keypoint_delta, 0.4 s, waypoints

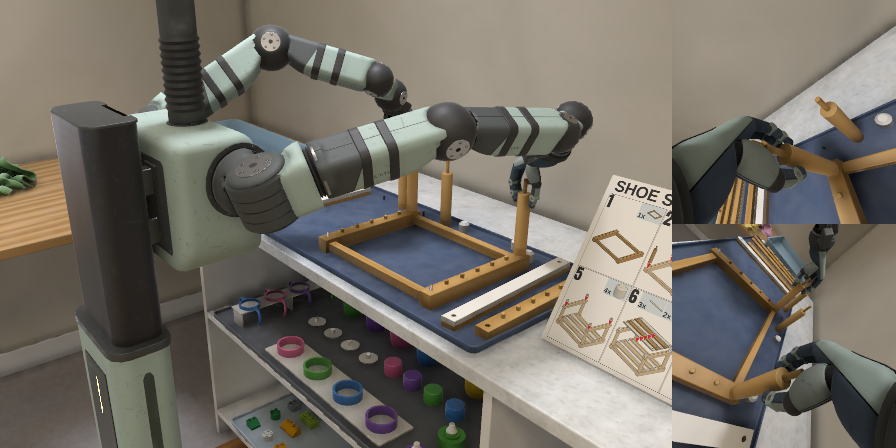R 364 475 1280, 0 100 -1, -35 1 94, 29, tips 13 18 104, 20 60 105, 6 60 105, -8 34 55. L 168 475 1540, 0 100 0, -48 1 -88, 29, tips 13 -18 104, 20 -60 105, 5 -60 105, -8 -34 55. Base. Camera 634, -1 38 93, 100 2 0

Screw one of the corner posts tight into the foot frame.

R498499497494500509504500492t500505500i500499500m500495500r500500500 L500500498502500508496500491t500495501i500504500m500503499r500500500 B500500500
